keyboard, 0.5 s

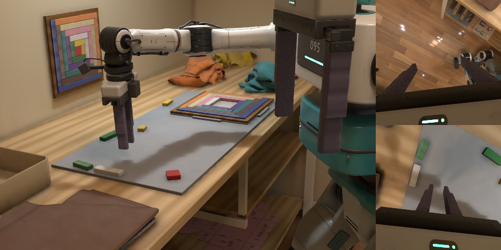R -166 442 1146, 3 100 4, 24 -5 97, 30. L 145 206 585, 0 100 0, -19 0 98, 128. Base. Camera 507, -1 33 94, 100 2 0

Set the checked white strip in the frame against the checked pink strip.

R> a33 f6 s66 k2 e11 j1
